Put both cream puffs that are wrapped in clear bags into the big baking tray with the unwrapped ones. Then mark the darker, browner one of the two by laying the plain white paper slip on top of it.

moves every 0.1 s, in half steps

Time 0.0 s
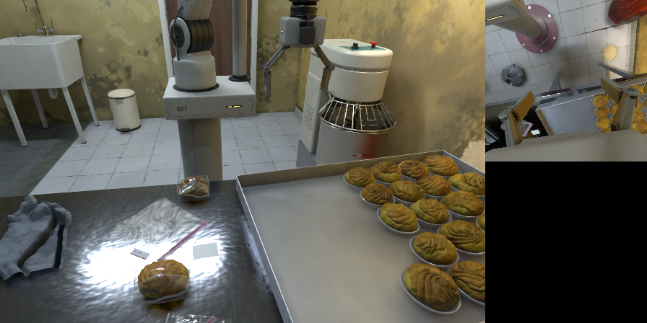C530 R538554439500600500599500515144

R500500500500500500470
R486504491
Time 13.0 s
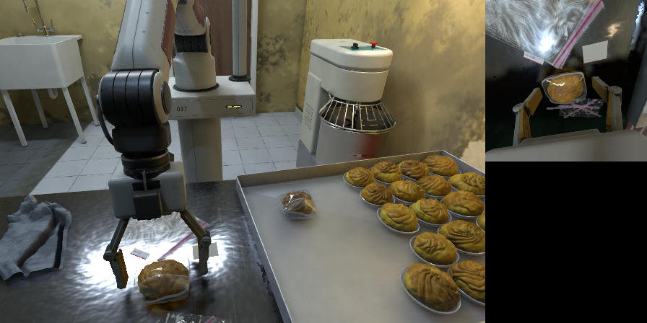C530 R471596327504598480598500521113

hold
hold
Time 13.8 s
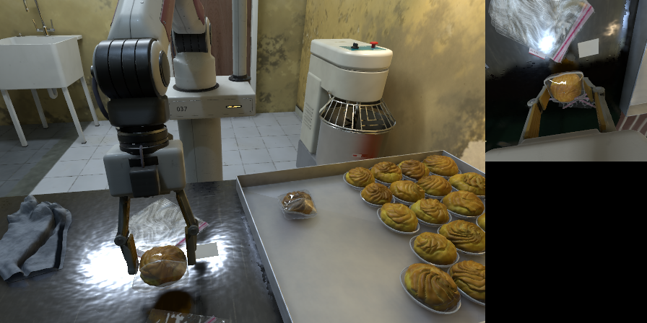C530 R472585327504598480598500521075

R527434502
R527456502
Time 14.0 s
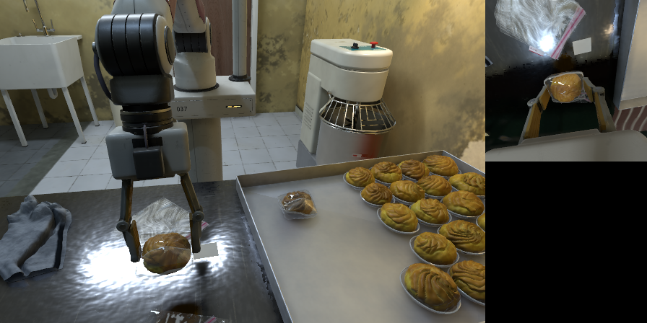C530 R474579327504598480598500521075

R517478503
hold
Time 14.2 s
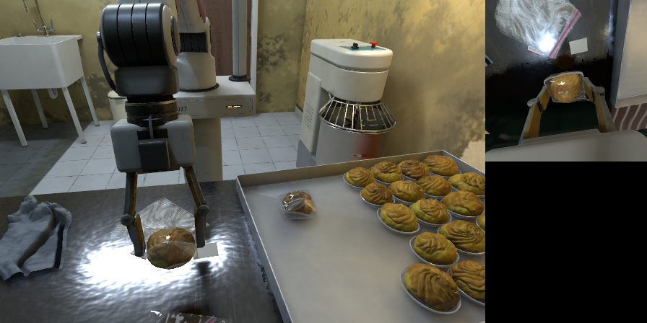C530 R476577327504598480598500521075

hold
hold
R531498502498498498500
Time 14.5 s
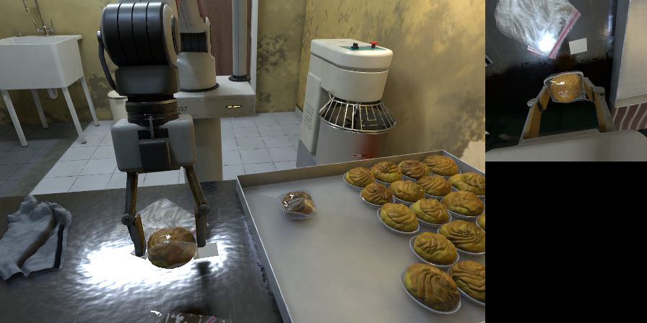C530 R476577327504598480598500521075

R564498505
R600496509496496499500
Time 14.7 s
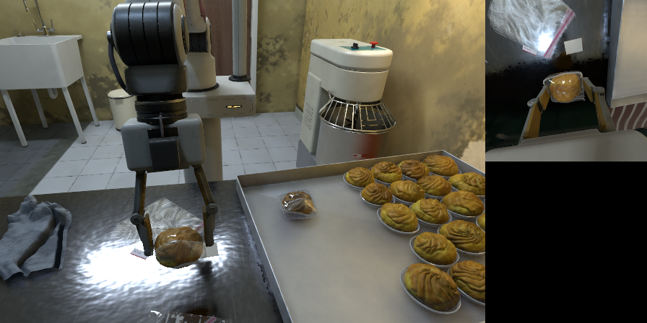C530 R481577327505598479598500522075

R615496512496496499500
R627494512496494499500
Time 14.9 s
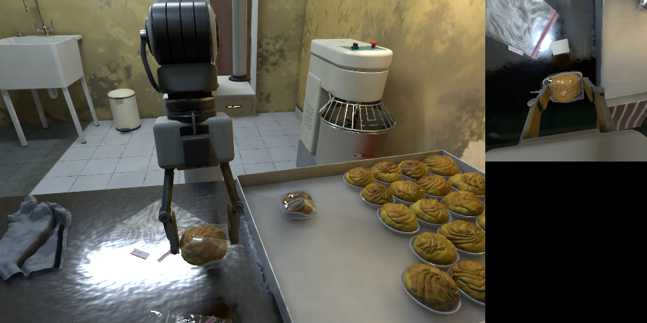C530 R491577328505597478597500523075

R629494511496494499500
R631496511494494499500
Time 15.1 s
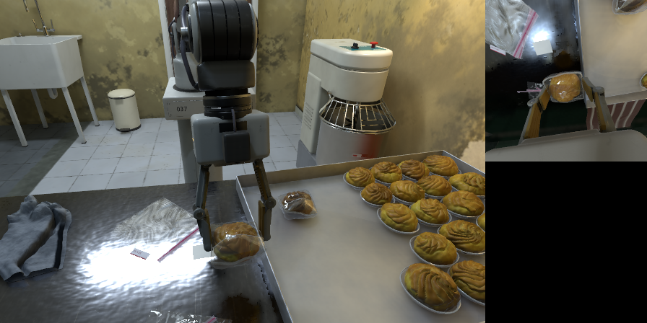C530 R503576329506597476597500525075

R632496513493496497500
R632500513495496497500
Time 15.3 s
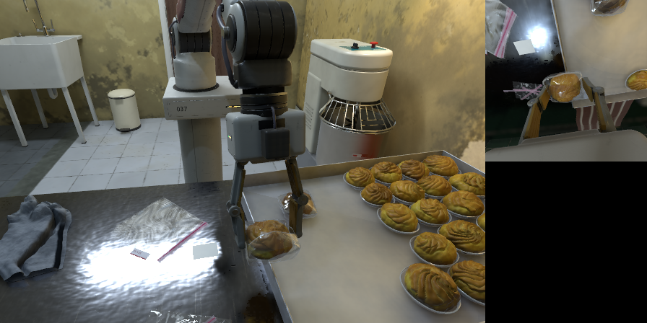C530 R516576331506596475596500526075

R627510512495494497500
R611536511498494498500
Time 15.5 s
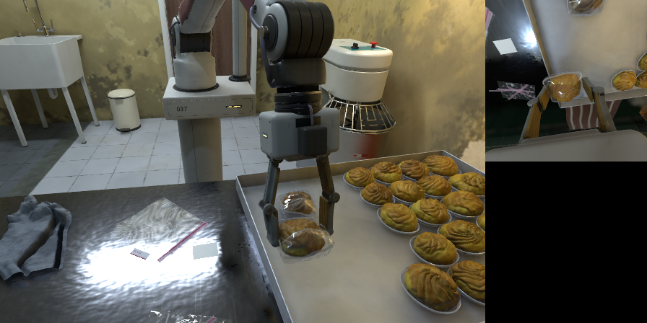C530 R528576332508596473596500528075

R588558510502496500500
R557574506504498501500
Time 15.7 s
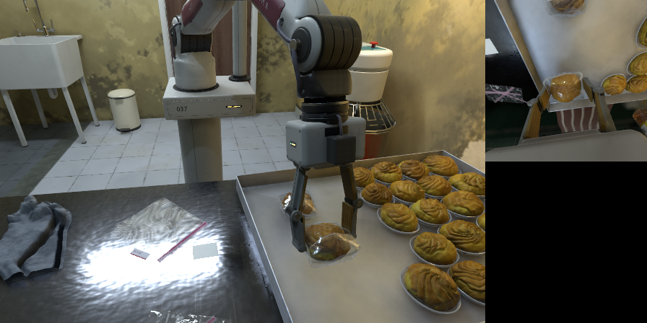C530 R537581333508596474596500529075

R531574504504498501500
R512564499504500501500
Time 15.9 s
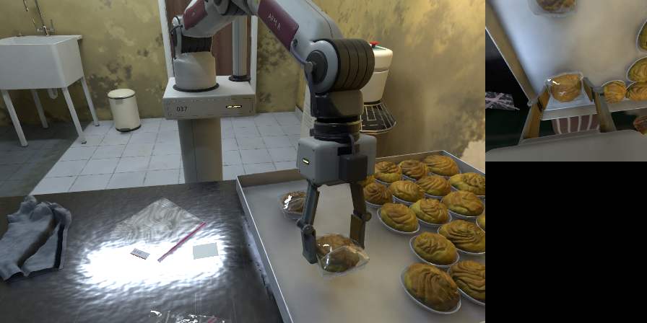C530 R540588333507597476595501530075

R504548499
R502528500502500500500
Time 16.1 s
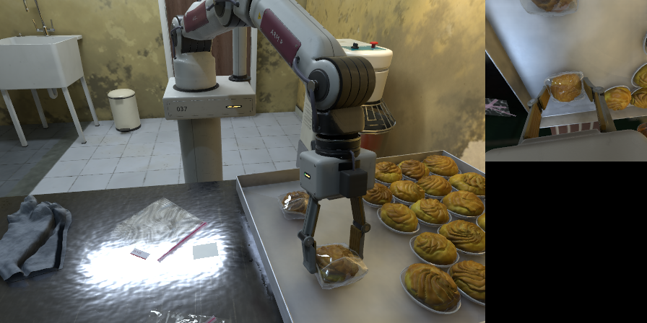C530 R541594333507597477596500530075

hold
hold
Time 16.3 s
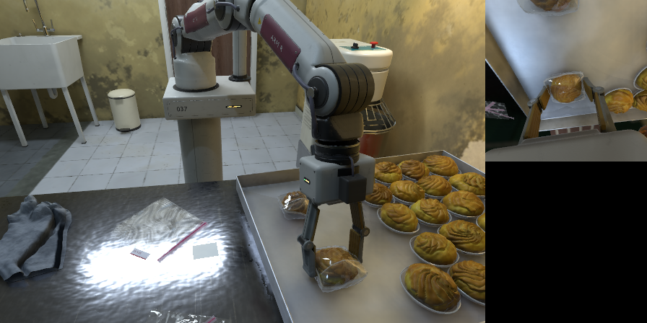C530 R541595333507597477595500530075

hold
R498500500500500500531
hold
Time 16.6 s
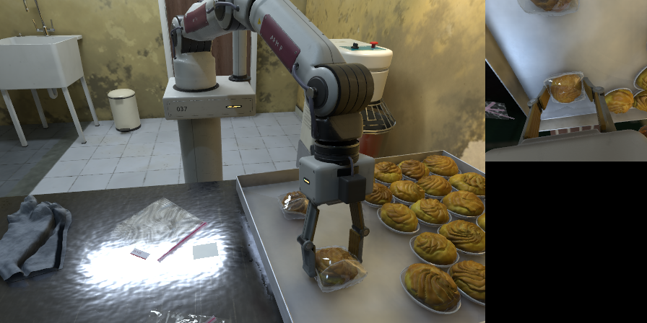C530 R541595333507597477595500530075

hold
hold
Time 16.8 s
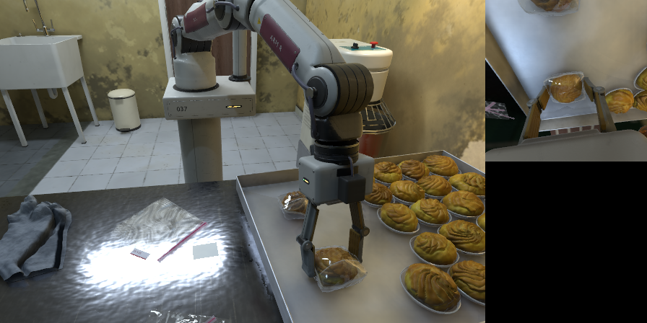C530 R541595333507597477595500530085

hold
hold
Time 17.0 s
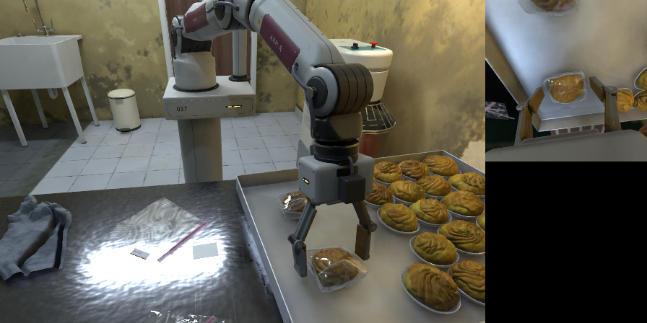C530 R541595333507597477595500530106

hold
hold
R500488502
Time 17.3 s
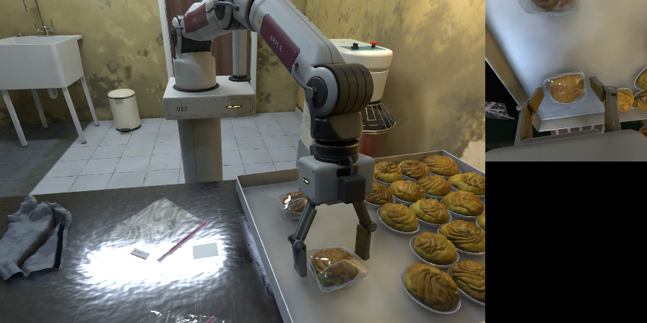C530 R541595333507597477595500530106

R497466507498500498500
R491438514
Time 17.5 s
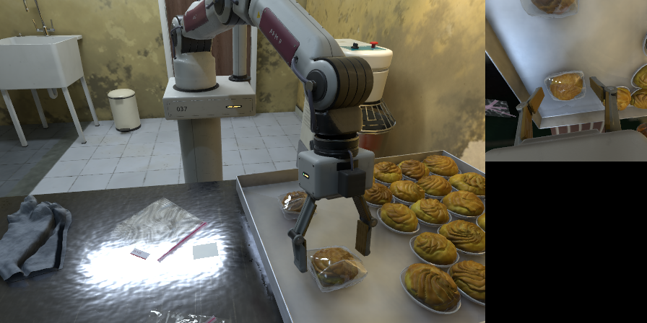C530 R540591334508597476595500530107

R478416521498500498500
R454414524500502500500
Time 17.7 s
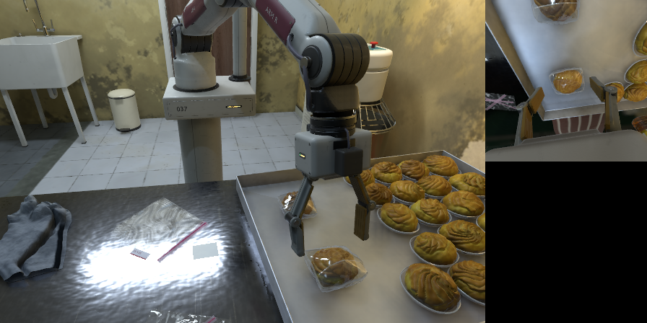C530 R538583336508597475595500530106

R428426526502504502500
R403452525507504503500
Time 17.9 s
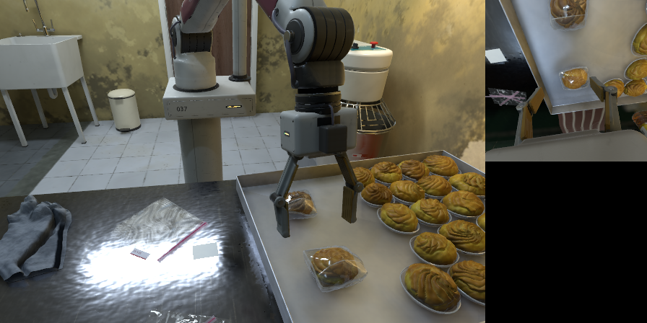C530 R531577338507597476596500528106

R392476521509504502500
R383494517511506504500
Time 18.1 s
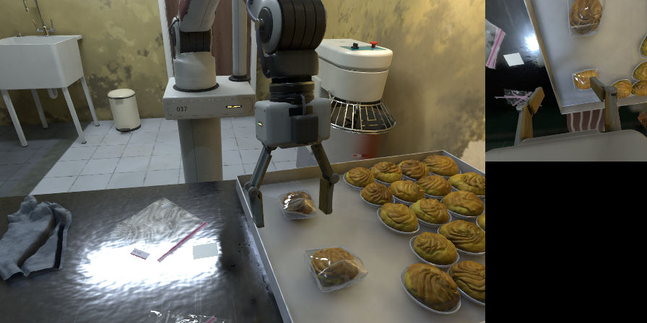C530 R520575340506597478596500527106

R383502515511506504500
R382506513511506504500
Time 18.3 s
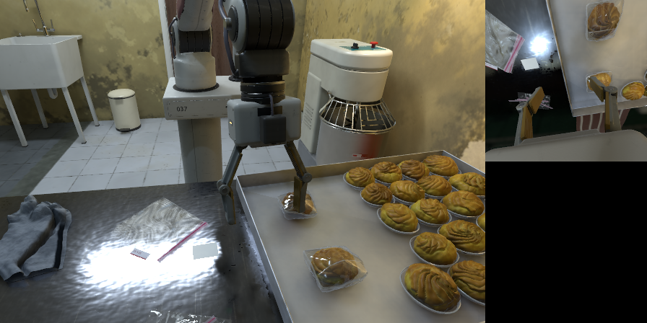C530 R509575342505598482597500525106

R384508514511506504500
R392512513511506504500
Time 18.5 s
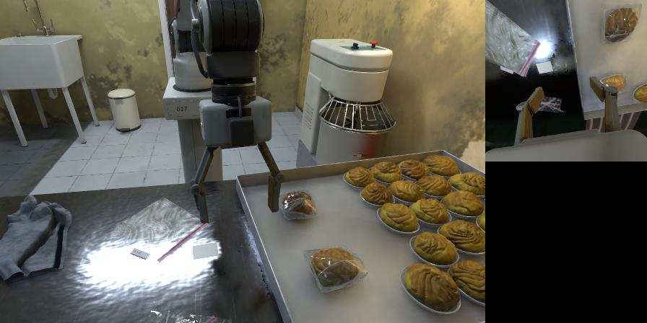C530 R499576343504599485597500523107

R404518510511504502500
R426526508509504502500
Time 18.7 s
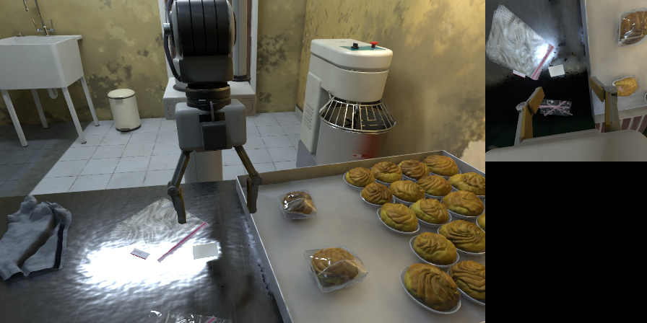C530 R490578344504599488597499522106

R449536503
R473534500
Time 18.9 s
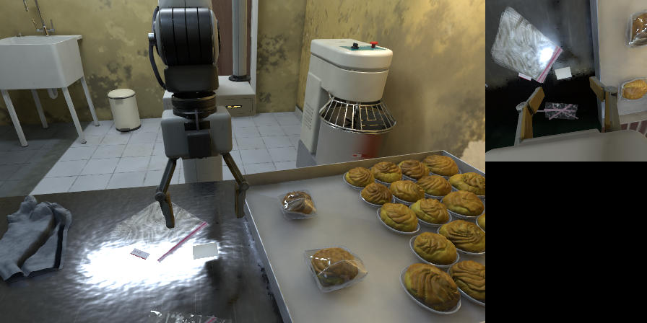C530 R486581344503599489598499521106

hold
hold
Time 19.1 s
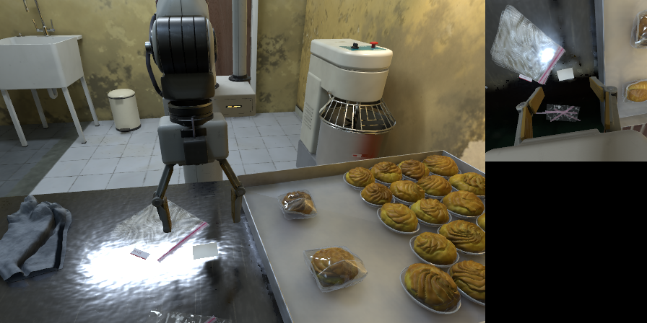C530 R485583344503599489598500521106

R500500500
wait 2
R502520498502500500460
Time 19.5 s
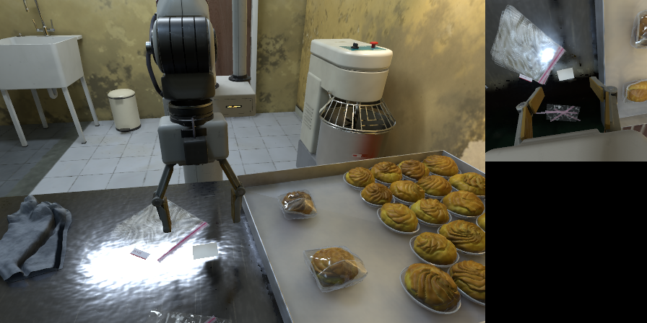C530 R485583344502599489598500521106

R501542496502500500460
R501558496500500500460
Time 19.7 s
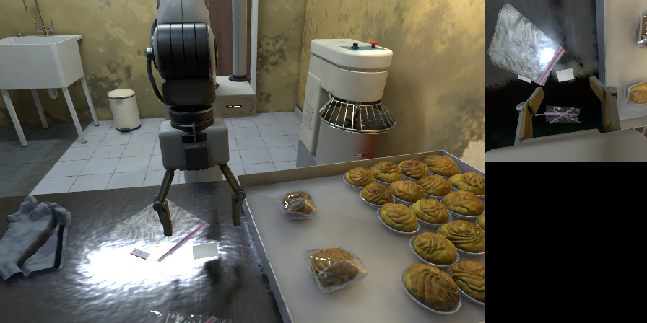C530 R485586344503599490598500521106

R501554494
R501548496500500500460
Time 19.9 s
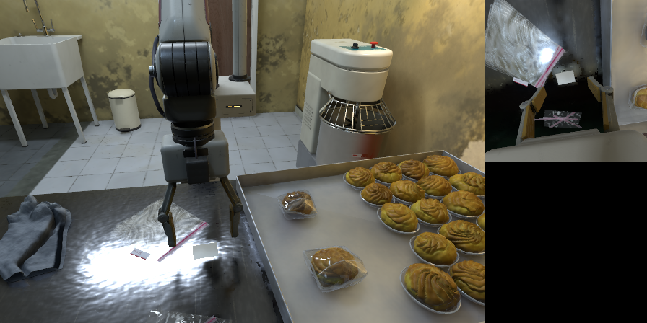C530 R485591343502599490598500521086

R501540496500500500470
R500532498
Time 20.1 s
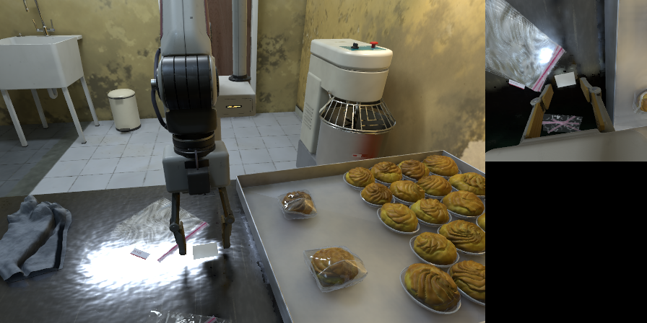C530 R485595343503599490598500521059

R500524498
hold
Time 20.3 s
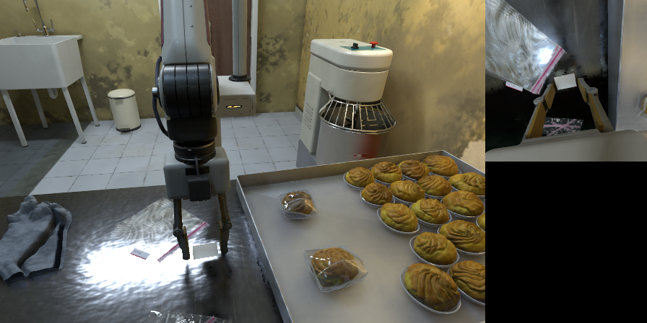C530 R485598343502599490598500521056

hold
R502504500
